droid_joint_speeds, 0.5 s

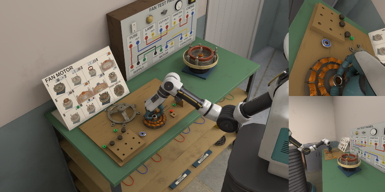R joints 33 -1 84 27 -89 -44, 573 -144 29, 1 0 -100, 64 77 0, 11, tips 18 28 107, 18 64 108, 6 44 64, -10 41 57, -21 41 52. Torso joints 345. Base. Camera 122 766 1098, 36 -65 -67, -89 -45 -4

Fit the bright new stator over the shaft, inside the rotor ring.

[0.01, 0.00, 0.06, 0.00, -0.05, 0.03, 1.00, 0.000, 0.000, 0.000, 0.000, 0.000, 0.000, 0.000, 0.002, -0.002, -0.001, 0.005, -0.003, -0.001, 0.002, 0.000, 0.000, 0.000, 0.000, 0.000]
